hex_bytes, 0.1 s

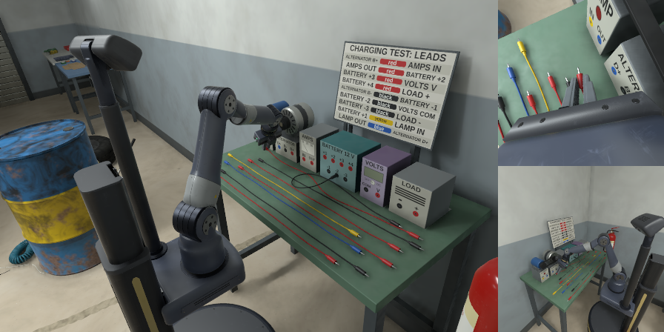R 11 655 1351, -13 84 53, 90 -12 42, 11. Base. Camera 723, -5 48 87, 100 10 0

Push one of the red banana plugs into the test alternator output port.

7E581179B7927E78D3FFF800800800
